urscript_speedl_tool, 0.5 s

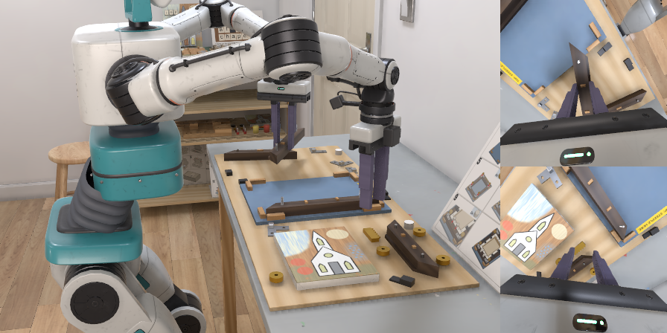R 240 481 1147, 0 100 1, 64 0 77, 45. L 76 471 1505, -1 100 0, -94 -1 34, 27. Base. Camera 1350, -1 33 94, 100 3 0

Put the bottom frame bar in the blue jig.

speedl(in_tool([-0.184, -0.054, 0.026, -0.01, -0.01, 1.32]), a=5) # right
rq_move(165) # right
speedl(in_tool([0.053, -0.083, 0.001, 0.00, 0.00, -1.89]), a=5) # left
rq_move(254) # left
set_base([0.000, 0.000, 0.000])
